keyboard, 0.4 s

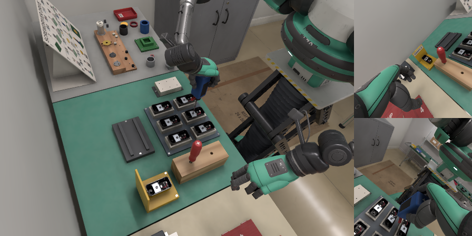R 147 582 593, 9 99 9, 82 -12 56, 36, tips 12 21 124, 23 71 125, 5 73 125, -13 67 122, -27 67 109. L 254 577 235, 0 100 3, 98 0 20, 54, tips 15 -12 124, 23 -81 125, 6 -81 126, -10 -40 66, -21 -40 59. Base. Camera 1584, 9 80 59, 99 -11 0

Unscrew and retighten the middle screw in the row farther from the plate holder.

R> a3 s5 e23 x15
